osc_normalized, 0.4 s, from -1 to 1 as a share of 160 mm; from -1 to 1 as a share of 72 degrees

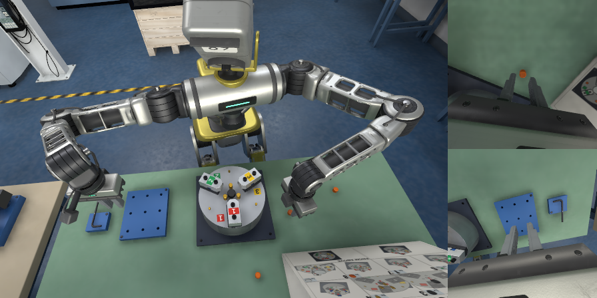R 290 -400 182, 0 -1 -100, -17 -99 1, 20. L 382 103 46, 0 0 -100, 100 10 0, 28. Base. Camera 603 -133 757, -58 9 -81, 23 97 -6

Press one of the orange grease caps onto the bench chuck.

[0.000, 0.000, 0.000, 0.000, 0.000, 0.000, 0.63, -0.003, -0.003, -0.012, 0.003, 0.003, 0.000, 0.49, 0.000, 0.000, 0.000]
